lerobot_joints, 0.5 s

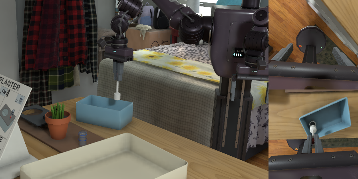R joints 41 139 -48 128 -69 29 134, 221 -499 193, 0 0 -100, -58 -82 0, 7. L joints 151 3 -123 127 -32 34 -146, 307 -10 172, 0 0 -100, 0 -100 0, 110. Torso joints 734. Base. Camera 1684 -286 608, -95 -10 -30, -11 99 4
{"right_j1.pos": 40.6, "right_j2.pos": 138.9, "right_j3.pos": -48.4, "right_j4.pos": 128.4, "right_j5.pos": -69.0, "right_j6.pos": 28.6, "right_j7.pos": 133.7, "right_grip.pos": 7, "left_j1.pos": 150.7, "left_j2.pos": 3.2, "left_j3.pos": -122.8, "left_j4.pos": 126.8, "left_j5.pos": -32.1, "left_j6.pos": 34.4, "left_j7.pos": -146.4, "left_grip.pos": 100, "t1.pos": 733.9, "forward.pos": 0.0, "left.pos": 0.0, "turn_left.pos": 0.0}

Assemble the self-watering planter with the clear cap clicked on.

{"right_j1.pos": 41.7, "right_j2.pos": 139.7, "right_j3.pos": -48.9, "right_j4.pos": 130.2, "right_j5.pos": -69.1, "right_j6.pos": 28.8, "right_j7.pos": 134.3, "right_grip.pos": 0, "left_j1.pos": 150.7, "left_j2.pos": 3.2, "left_j3.pos": -122.8, "left_j4.pos": 126.8, "left_j5.pos": -32.1, "left_j6.pos": 34.3, "left_j7.pos": -146.4, "left_grip.pos": 100, "t1.pos": 733.9, "forward.pos": 0.1, "left.pos": 0.0, "turn_left.pos": 0.0}
